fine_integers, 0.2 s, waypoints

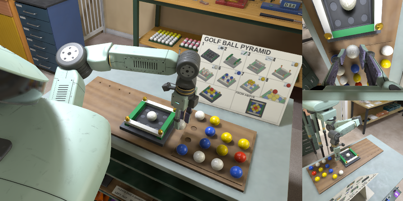R 583 -291 93, 4 -2 -100, 91 -42 4, 38. Base. Camera -51 -296 703, 75 14 -64, 22 -98 4
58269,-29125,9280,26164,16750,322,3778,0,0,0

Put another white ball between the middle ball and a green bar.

60073,-24676,10581,25803,16517,795,62,-52,40,0
